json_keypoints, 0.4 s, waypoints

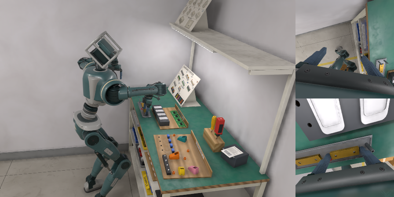R 395 -45 22, -15 4 -99, -31 -95 0, 92. L 299 398 183, 1 0 -100, 72 -70 1, 110. Base. Camera -517 -1651 997, 45 78 -42, 88 -48 5
{"right": {"points": [412.9, -50.6, 141.0, 412.9, 8.0, 22.2, 378.1, -98.8, 22.6]}, "left": {"points": [297.7, 398.5, 302.9, 345.4, 353.0, 183.4, 252.2, 443.6, 182.4]}, "base": [0.0, 0.0, 0.000]}

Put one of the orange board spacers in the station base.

{"right": {"points": [412.5, -55.0, 171.4, 413.7, 4.0, 52.8, 377.0, -102.2, 52.8]}, "left": {"points": [297.6, 398.2, 303.1, 345.3, 352.8, 183.6, 252.1, 443.4, 182.6]}, "base": [-0.1, 0.0, 0.000]}
